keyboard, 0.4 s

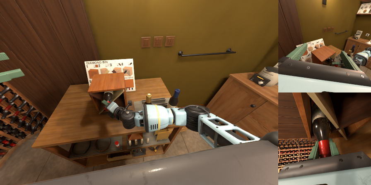R -205 446 374, -75 20 64, 33 94 9, 29. L -401 132 267, 56 11 82, 80 18 -57, 110. Base. Camera 616, 0 68 73, 100 0 0

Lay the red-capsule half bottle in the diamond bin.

R> a3 f12 w21 x29
